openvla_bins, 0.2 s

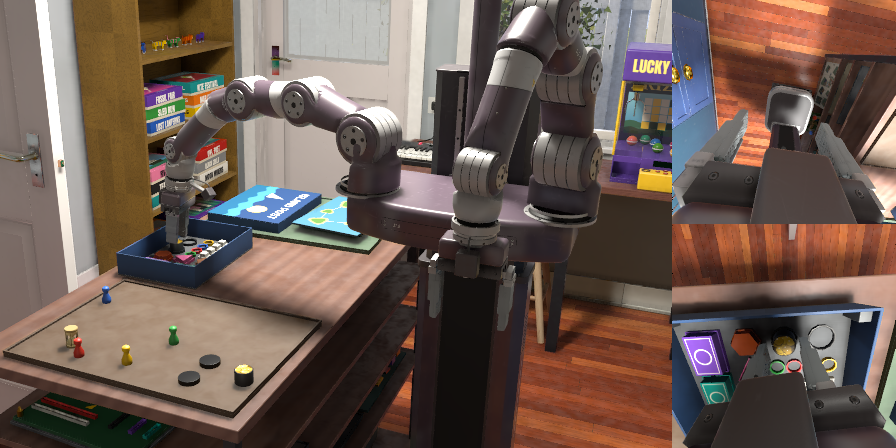R -400 26 1928, -12 92 36, 25 -32 91, 42. L 202 136 1170, -1 94 34, -92 -14 36, 94. Base. Camera 738, 2 -94 -34

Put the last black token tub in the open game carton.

134 105 104 128 125 127 135 128 128 128 128 128 128 255 128 128 128
